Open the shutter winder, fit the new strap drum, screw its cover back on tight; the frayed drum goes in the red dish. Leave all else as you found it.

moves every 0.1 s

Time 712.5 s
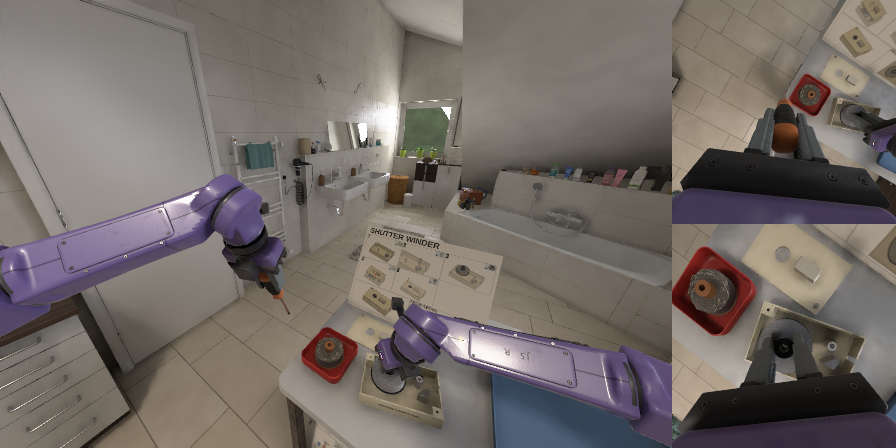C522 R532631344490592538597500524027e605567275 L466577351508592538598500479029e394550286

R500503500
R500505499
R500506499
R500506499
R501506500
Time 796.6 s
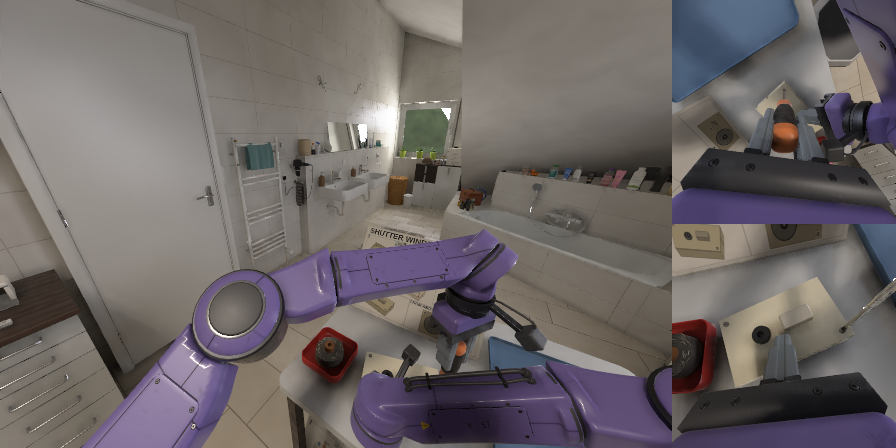C522 R536637335535573559586501448000e594569284 L555601326500600500403501474028e475552303

L501503502500576501500
L501503502500555501500
L502503502500531501500
hold
hold
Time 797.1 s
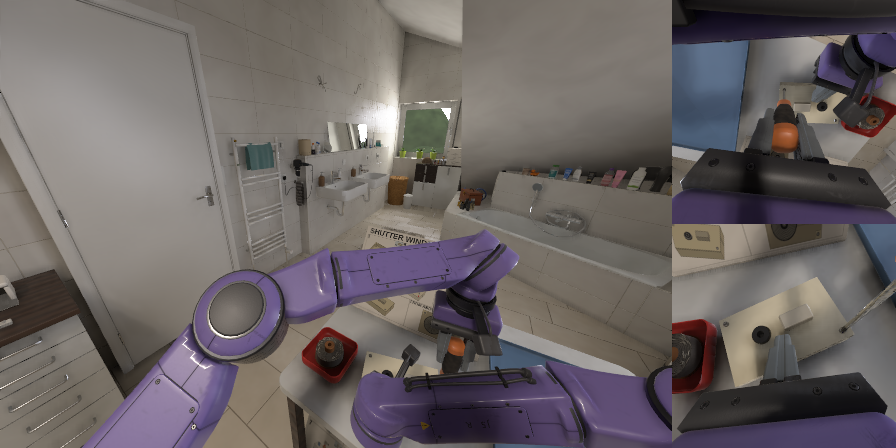C522 R536637335535573559586501448000e594569284 L555601325500600500409500542028e475552303

hold
hold
L501500502500496500500
L501497502500488500500
L501496503500467500500
L501496503500446500500
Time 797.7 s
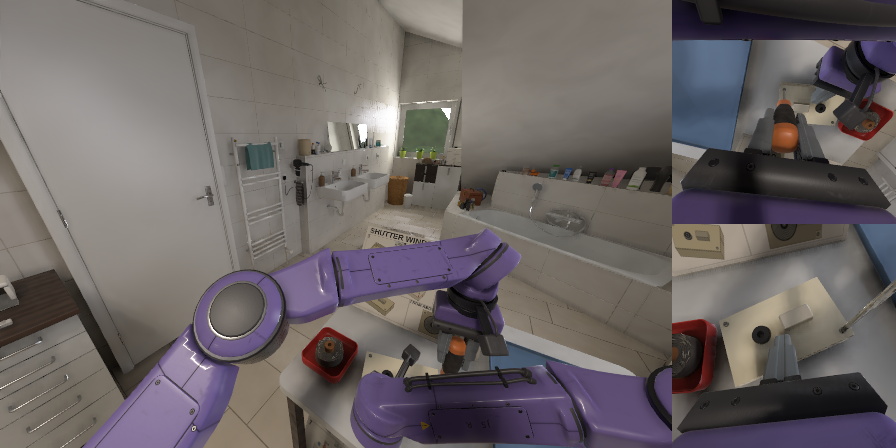C522 R536637335535573559586501448000e594568284 L555600325500600501405499531028e475552302

L500499502500429499500e500496499
L500501502500423499500
L500501503500421499500
L501501505499420500500
L501501504499420500500
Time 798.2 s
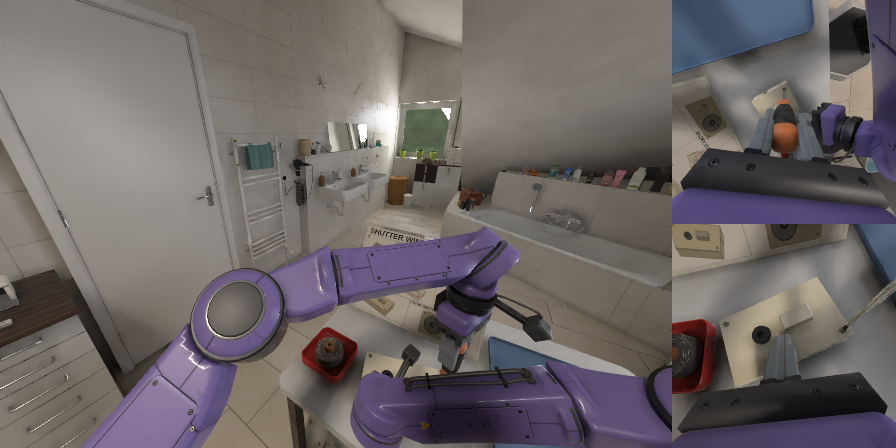C522 R536637335535573559586501448000e594569284 L555599326500600501425500434028e475551302

L501501502500420500500
L500501502500420500500
L500501503500420500500
L500501503500420500500
L500501502500420500500
